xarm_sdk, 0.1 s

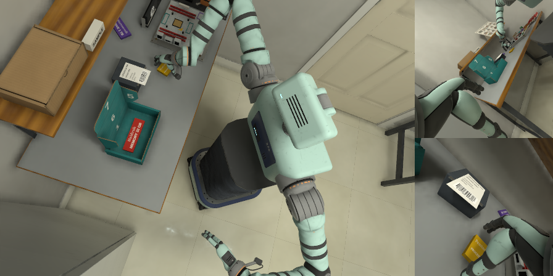R 350 -465 875, -1 -1 -100, 71 -70 0, 81, tips 13 -10 103, 18 87 105, 3 89 105. L 345 301 954, 26 -36 -89, -40 80 -44, 81, tips 13 11 103, 18 -89 104, 4 -89 106. Base. Camera 526 169 1961, -25 -24 -94, -95 25 19
right.set_servo_cartesian([350.3, -464.7, 874.7, -179.9, 0.9, 45.3])
right.set_gripper_position(850)
right.move_thumb(12.7, -9.8, 103.4)
right.move_index(18.2, 87.2, 104.9)
right.move_middle(3.5, 88.5, 105.4)
left.set_servo_cartesian([344.5, 300.7, 953.6, -153.7, 3.5, -151.6])
left.set_gripper_position(850)
left.move_thumb(12.6, 10.6, 103.2)
left.move_index(17.8, -88.6, 104.4)
left.move_middle(3.9, -89.0, 105.7)
base.move(0.0, 0.0, 0.0)

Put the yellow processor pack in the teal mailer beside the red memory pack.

right.set_servo_cartesian([345.9, -493.5, 869.3, -180.1, 0.2, 44.2])
right.move_thumb(12.8, -9.8, 103.0)
right.move_index(18.2, 88.4, 104.8)
right.move_middle(3.5, 88.7, 105.3)
left.set_servo_cartesian([344.5, 300.6, 953.6, -153.6, 3.6, -151.5])
left.move_thumb(12.4, 10.4, 103.1)
left.move_index(17.8, -89.0, 104.5)
left.move_middle(3.9, -88.7, 105.8)
base.move(-0.2, 0.0, 0.0)
